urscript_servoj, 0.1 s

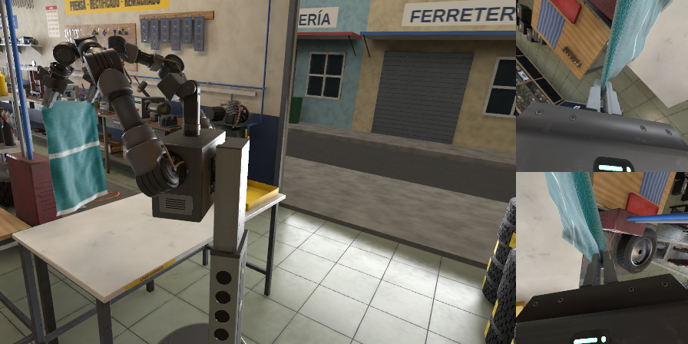R joints 152 16 -126 73 -75 39 52, 598 -228 597, 47 1 -88, 88 1 47, 7. L joints 150 -10 -127 56 -72 49 63, 597 32 598, 47 0 -88, -88 0 -47, 7. Torso joints 751. Base. Camera -328 1151 757, 10 -95 -29, -99 -12 7
servoj([2.6502, 0.2770, -2.2038, 1.2808, -1.3059, 0.6761, 0.9047]) # right
rq_move(238) # right
servoj([2.6127, -0.1741, -2.2221, 0.9773, -1.2592, 0.8623, 1.1070]) # left
rq_move(239) # left
set_torso([0.751])
set_base([0.000, 0.000, 0.0000])

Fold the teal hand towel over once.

servoj([2.6385, 0.2898, -2.1968, 1.3117, -1.2975, 0.6489, 0.9289]) # right
servoj([2.5987, -0.1510, -2.1877, 1.0211, -1.2610, 0.8131, 1.1327]) # left
rq_move(237) # left
set_torso([0.773])
set_base([0.000, 0.000, 0.0001])
